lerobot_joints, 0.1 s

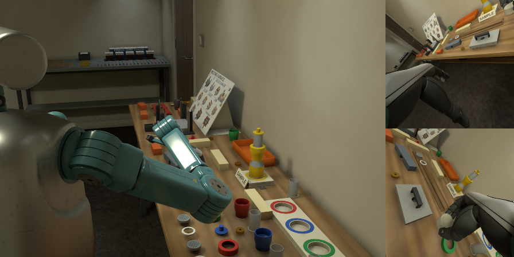R joints 49 44 -38 113 26 -102 66, 532 -302 118, 0 0 -100, 86 -51 0, 34, tips 15 21 124, 21 70 126, 4 70 125. L joints 55 14 -57 122 19 -113 62, 443 32 128, -1 0 -100, -100 7 1, 96, tips 15 12 123, 21 -106 124, 4 -106 125. Torso joints 291. Base. Camera -616 -652 699, 91 27 -32, 28 -96 -1
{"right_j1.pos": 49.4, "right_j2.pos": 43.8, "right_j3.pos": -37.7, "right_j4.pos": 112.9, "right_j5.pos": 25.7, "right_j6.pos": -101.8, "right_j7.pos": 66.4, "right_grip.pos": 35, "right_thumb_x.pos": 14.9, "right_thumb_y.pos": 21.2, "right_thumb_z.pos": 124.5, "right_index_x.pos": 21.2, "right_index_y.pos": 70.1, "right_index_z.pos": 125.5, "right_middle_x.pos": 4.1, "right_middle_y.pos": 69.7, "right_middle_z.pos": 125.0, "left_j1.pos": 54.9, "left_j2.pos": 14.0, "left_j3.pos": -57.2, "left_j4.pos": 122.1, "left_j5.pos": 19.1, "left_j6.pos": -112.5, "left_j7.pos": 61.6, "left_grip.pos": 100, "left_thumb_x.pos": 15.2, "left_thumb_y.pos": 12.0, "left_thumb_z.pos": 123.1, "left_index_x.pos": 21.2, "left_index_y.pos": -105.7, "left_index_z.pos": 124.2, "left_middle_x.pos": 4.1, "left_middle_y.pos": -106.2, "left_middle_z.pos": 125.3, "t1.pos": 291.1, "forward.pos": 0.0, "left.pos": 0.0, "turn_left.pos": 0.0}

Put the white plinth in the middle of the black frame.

{"right_j1.pos": 49.8, "right_j2.pos": 43.8, "right_j3.pos": -37.6, "right_j4.pos": 113.1, "right_j5.pos": 26.0, "right_j6.pos": -102.4, "right_j7.pos": 66.3, "right_grip.pos": 19, "right_thumb_x.pos": 15.9, "right_thumb_y.pos": 34.1, "right_thumb_z.pos": 122.0, "right_index_x.pos": 20.6, "right_index_y.pos": 61.6, "right_index_z.pos": 123.7, "right_middle_x.pos": 4.1, "right_middle_y.pos": 66.3, "right_middle_z.pos": 124.1, "left_j1.pos": 59.6, "left_j2.pos": 15.8, "left_j3.pos": -50.7, "left_j4.pos": 118.1, "left_j5.pos": 25.6, "left_j6.pos": -110.8, "left_j7.pos": 55.3, "left_grip.pos": 100, "left_thumb_x.pos": 15.2, "left_thumb_y.pos": 12.0, "left_thumb_z.pos": 123.1, "left_index_x.pos": 21.2, "left_index_y.pos": -105.7, "left_index_z.pos": 124.2, "left_middle_x.pos": 4.1, "left_middle_y.pos": -106.2, "left_middle_z.pos": 125.3, "t1.pos": 291.0, "forward.pos": 0.0, "left.pos": 0.0, "turn_left.pos": 0.0}
